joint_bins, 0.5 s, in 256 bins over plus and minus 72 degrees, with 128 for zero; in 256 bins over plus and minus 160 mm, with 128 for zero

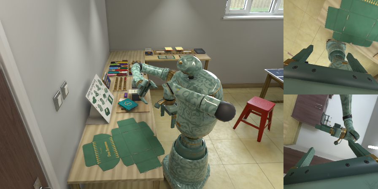R joints 114 48 -93 122 -5 20 -26, 415 25 385, -2 100 -4, -52 2 85, 110. L joints 148 49 -109 121 160 -110 102, 387 202 305, 0 0 -100, 0 -100 0, 110. Torso joints 259. Base. Camera 862 958 990, -33 -80 -50, -92 38 0

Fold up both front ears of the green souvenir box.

118 131 123 129 200 56 206 255 128 128 128 128 128 128 128 255 128 128 128 128
